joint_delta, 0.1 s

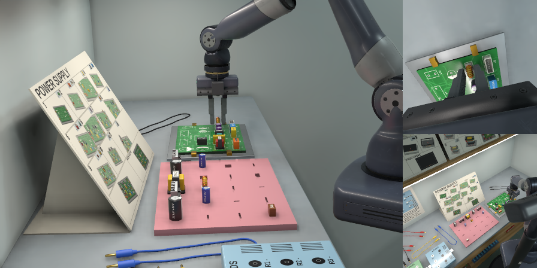R joints 2 40 79 0 61 56, 551 -16 39, 0 0 -100, -85 -53 0, 20. Torso joints 455. Camera -205 1293 453, 50 -81 -29, -85 -52 -3

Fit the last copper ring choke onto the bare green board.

R500489495500515500500
